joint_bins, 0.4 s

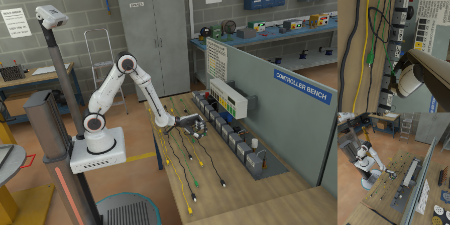R joints -6 34 129 30 -62 -54, 690 -17 78, 60 -61 -52, 75 66 8, 0, tips 25 52 154, 26 81 157, 9 64 88, -14 62 79, -32 59 72. Torso joints 546. Base. Camera 278 -1170 912, 15 87 -47, 97 -22 -11

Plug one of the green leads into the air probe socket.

170 123 129 22 130 175 0 128 128 128 128 128 128 128 128 128 128 128 128 128 128 128 128 128 128 128
